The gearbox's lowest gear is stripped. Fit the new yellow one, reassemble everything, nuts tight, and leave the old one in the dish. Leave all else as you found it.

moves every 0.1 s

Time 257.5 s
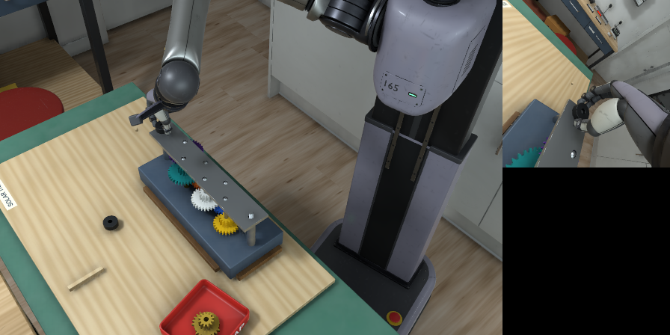C547 R456680444499600501453499588022t507521604i521554605m506557605r491536547e484615493

Rt500499500i500502500m500502500
Rt500498500i500503500m500503500
Rt501497500i500503500m500504500
Rt502492500i500509500m500508500r500499502
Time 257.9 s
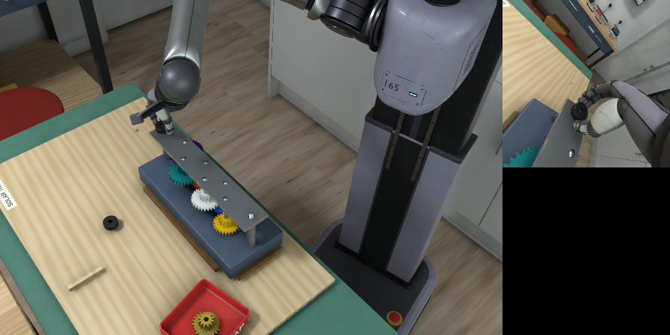C547 R457680444500600500453499588029t507518604i522559605m506561605r491536547e484614493

R501495500t504493501i499509500m500505500r500498505e502493499
R500489499i498506500m500503500r500498506e504487498
R501483499500500500500t503498500e506482498
R501479500t502500500r500500504e507482498
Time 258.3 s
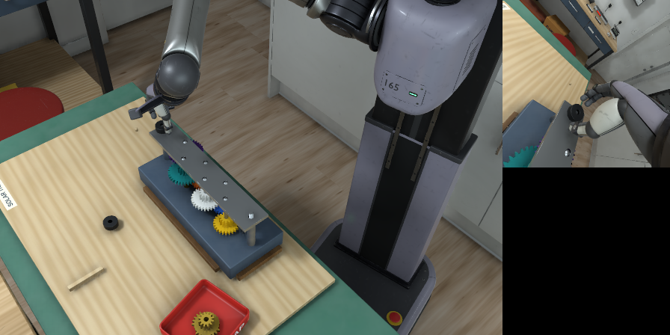C547 R457676444500600500453500588041t511512604i520566605m506565605r491534553e485610492

R501483500e506485499
R501489500
hold
hold
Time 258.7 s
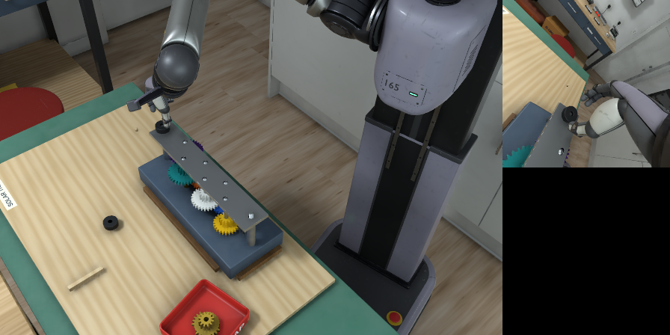C547 R457673444500600500453500588041t512512604i520566605m506565605r491534555e487606492

hold
B500500501
B498499509
B494497522
B490495536
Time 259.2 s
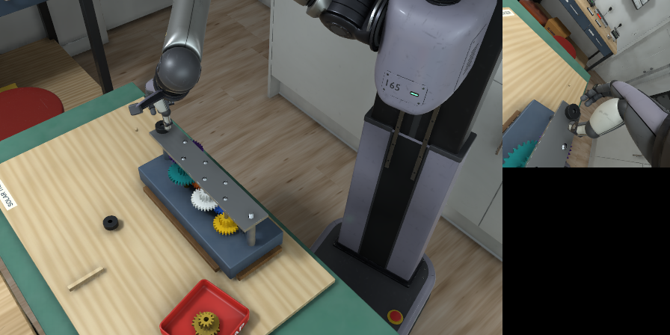C547 R458673441500600500450500587041t512512604i520566605m506565605r491534555e486606490

B487494549
B484492559
B482491567
B481490571
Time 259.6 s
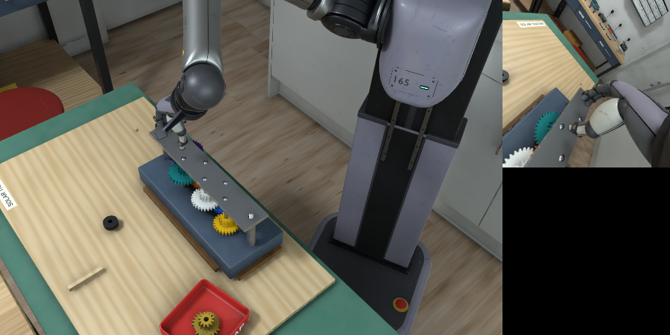C547 R466673426500600500436500577041t512512604i520566605m506565605r491534555e486606479

B481490572
B482490570
B483491565
B485492557
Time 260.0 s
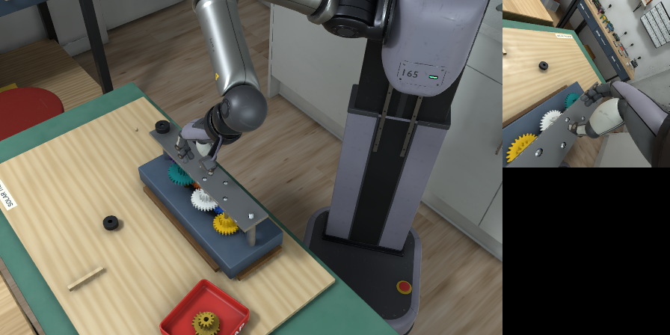C547 R477673411500600500423500564041t512512604i520566605m506565605r491534555e487606465

B488494546
B492496533
B495498519
R501500499
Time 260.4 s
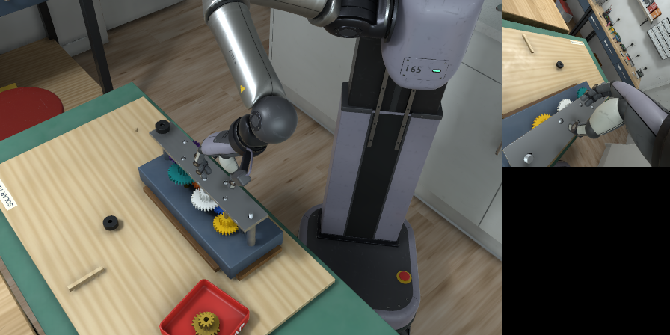C547 R487673402500600500416500554041t512512604i520566605m506565605r491534555e489606459

hold
hold
hold
R501488501500495500500e502492506
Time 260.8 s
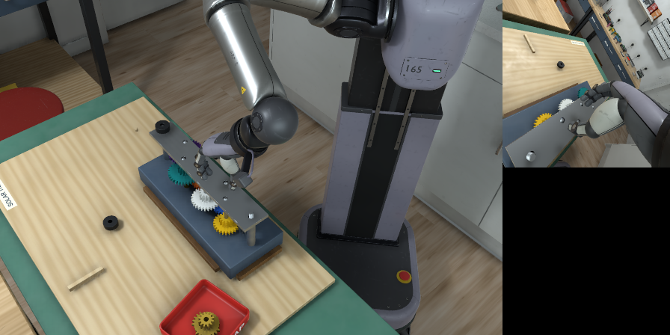C547 R487673402500600500415500553041t512512604i520566605m506565605r491534555e489606458

R498479501500489500500e502488512
R485488502500480500500
R469507503500474500500
R457525504500469500500e478535536
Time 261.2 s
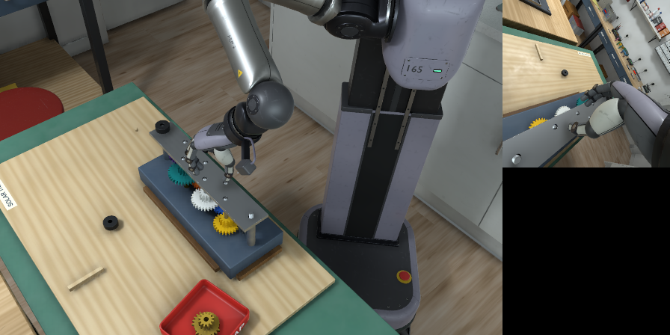C547 R482670402500600500406500535041t512512604i520566605m506565605r491534555e488605465

R453533504500467500500e477548540
R455534503500468500500e478566542
R460532502500470501500e484589540
R461531502500471501500e495602536
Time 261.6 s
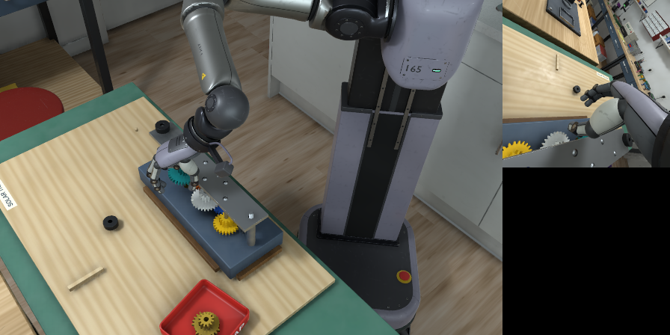C547 R468679403501600500400501502041t512513604i520566605m506565605r491534555e480626479

R458534502500470501500e504585531
R452536505500469501500e508552529
R448536507500467501500e507524526
R450534507500467501500e504509517
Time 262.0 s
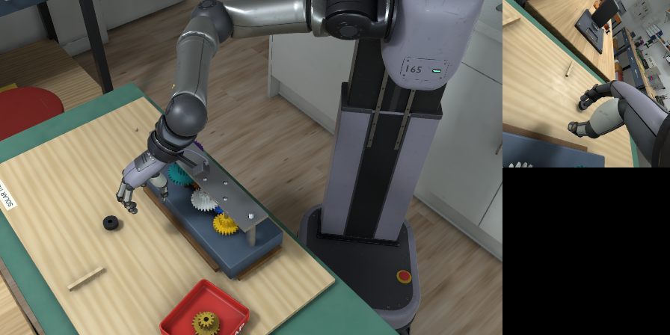C547 R450693404501600501408501460041t512513604i520566605m506565605r491534555e481648489

R452532505500469501500e502502508
R458528503499473501500
R466522502499478501500
R476514502499485501500
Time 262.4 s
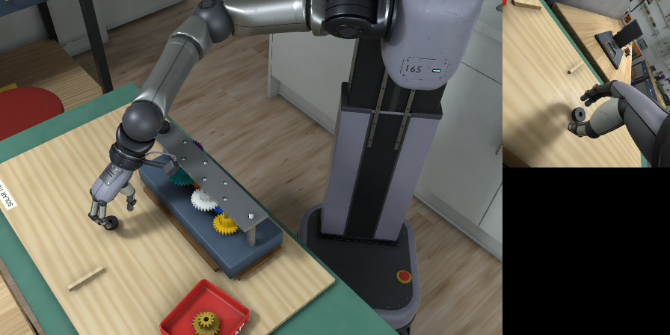C547 R435704405501600501428501431041t512513604i520566605m506565605r491534555e481648489

R487506502
hold
hold
hold
